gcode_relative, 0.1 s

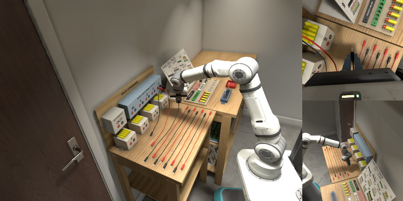R 502 -369 104, 2 -35 -94, -100 -5 0, 10. Base. Camera 454 681 821, 18 -81 -55, -98 -14 -12

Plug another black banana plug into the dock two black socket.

G91 G1 X1.0 Y-0.3 Z10.3 A0.0 B0.0 C4.4 S0.4
